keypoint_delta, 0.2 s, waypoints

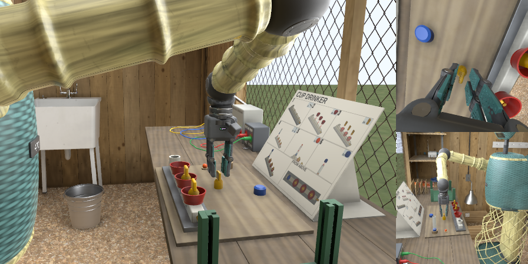R 62 307 936, -1 100 -1, -98 -1 -19, 26. Base. Camera 374, 0 21 98, 100 -1 0

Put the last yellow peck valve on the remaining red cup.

R500510500500500500500500500 B500500500
